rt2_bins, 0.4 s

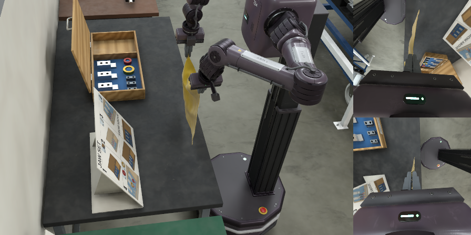R 362 -54 322, 1 -9 -100, -100 0 -1, 2. L 359 207 340, 1 -47 -88, 100 7 -3, 0. Base. Camera 678 1366 1348, -14 -70 -70, -99 15 5

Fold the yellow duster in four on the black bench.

0 126 124 138 114 129 129 252 127 131 124 121 124 117 255 128 128 128
